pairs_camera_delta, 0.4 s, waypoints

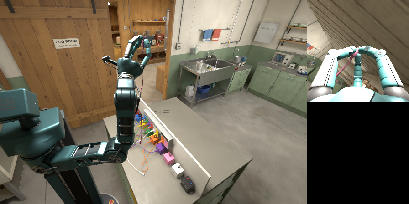R -45 -231 534, 37 -92 11, 59 14 -79, 10, tips 0 -14 152, 10 5 151, -13 8 153. Base. Camera 1943, 3 -83 -56

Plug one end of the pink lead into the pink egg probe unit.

position x=-1 y=-1 z=+1 rotation rx=-0.1 ry=+0.0 rz=+0.0 grip=-10 thumb thumb_x=+0 thumb_y=+4 thumb_z=-1 index index_x=+0 index_y=+0 index_z=+0 middle middle_x=+3 middle_y=-4 middle_z=-2 | base forward=+102 left=+0 turn_left=+0.3
